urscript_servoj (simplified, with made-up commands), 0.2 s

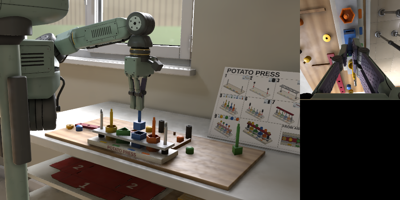R joints -56 108 60 124 57 102 14, 546 -69 970, 0 0 -100, -100 1 0, 9. Torso joints 572. Base. Camera -202 -748 1184, 75 63 -19, 65 -76 3
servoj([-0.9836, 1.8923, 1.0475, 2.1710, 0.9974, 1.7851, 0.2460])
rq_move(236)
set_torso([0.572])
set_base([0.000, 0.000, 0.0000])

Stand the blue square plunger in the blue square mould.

servoj([-0.9863, 1.8824, 1.0645, 2.1882, 1.0127, 1.7711, 0.2360])
rq_move(242)
